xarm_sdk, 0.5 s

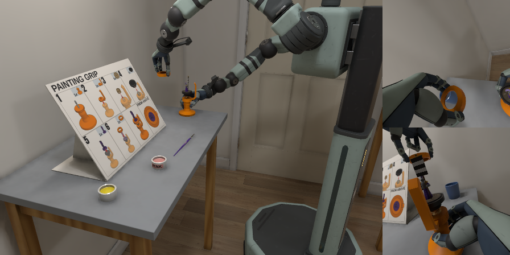R 531 206 842, -26 87 -42, 95 30 4, 25, tips 13 21 104, 18 58 105, 3 57 105, -10 56 102. L 588 291 995, -2 -9 -100, -97 24 0, 50, tips 13 -9 105, 20 -72 106, 5 -71 105, -8 -36 47. Base. Camera -244 1151 1258, 57 -72 -40, -78 -62 0
right.set_servo_cartesian([530.8, 206.0, 841.7, 174.7, -65.4, 112.3])
right.set_gripper_position(259)
right.move_thumb(13.1, 20.5, 104.3)
right.move_index(17.8, 58.4, 105.1)
right.move_middle(3.3, 57.0, 104.9)
right.move_ring(-9.6, 55.8, 101.8)
left.set_servo_cartesian([587.8, 291.4, 995.5, -179.8, -5.4, -103.8])
left.set_gripper_position(523)
left.move_thumb(12.8, -9.3, 104.6)
left.move_index(19.7, -71.6, 105.5)
left.move_middle(5.2, -71.3, 105.2)
left.move_ring(-8.4, -36.1, 47.1)
base.move(0.0, 0.0, 0.0)

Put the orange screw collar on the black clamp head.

right.set_servo_cartesian([529.6, 205.3, 835.3, 176.7, -65.2, 110.5])
right.set_gripper_position(96)
right.move_thumb(15.1, 33.5, 101.3)
right.move_index(17.9, 50.2, 103.1)
right.move_middle(3.5, 53.2, 103.6)
right.move_ring(-11.2, 56.3, 102.0)
left.set_servo_cartesian([547.1, 229.5, 1006.5, -180.2, -5.5, -98.1])
left.set_gripper_position(369)
left.move_thumb(13.4, -18.1, 103.4)
left.move_index(19.3, -67.0, 105.5)
left.move_middle(4.7, -66.4, 104.7)
left.move_ring(-8.3, -35.3, 47.8)
base.move(-0.1, 0.1, 0.0)
